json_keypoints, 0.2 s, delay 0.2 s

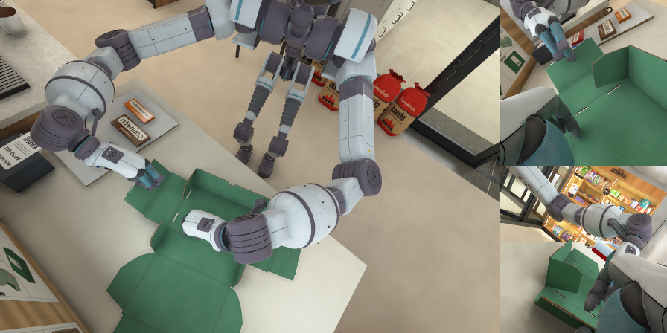R 787 -233 61, 1 33 -95, 2 95 33, 12, tips 24 35 133, 26 81 135, 9 54 93. L 852 -29 22, 1 0 -100, 2 100 0, 49, tips 22 -11 153, 20 -106 154, 9 -54 91. Base. Camera 1017 53 740, -52 -4 -85, -33 93 16
{"right": {"points": [786.0, -271.6, 174.8, 786.7, -247.5, 56.2, 787.4, -217.6, 66.5], "thumb": [24.4, 35.4, 133.2], "index": [26.1, 80.9, 135.1], "middle": [8.6, 54.2, 92.6]}, "left": {"points": [850.1, -29.0, 142.5, 852.5, 5.3, 22.5, 850.9, -63.2, 22.4], "thumb": [21.6, -11.2, 153.1], "index": [20.4, -105.9, 154.2], "middle": [8.5, -54.3, 90.9]}, "base": [0.0, 0.0, 0.000]}

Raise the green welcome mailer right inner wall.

{"right": {"points": [790.0, -228.4, 220.8, 790.3, -192.6, 105.2, 791.1, -164.1, 118.3], "thumb": [23.5, 35.3, 133.3], "index": [26.1, 80.7, 134.6], "middle": [8.6, 54.0, 92.1]}, "left": {"points": [851.7, -31.9, 122.3, 853.2, 8.6, 3.7, 851.4, -63.4, 1.0], "thumb": [21.4, -8.7, 153.2], "index": [22.0, -106.7, 154.4], "middle": [8.5, -54.4, 90.8]}, "base": [0.2, 0.0, 0.000]}
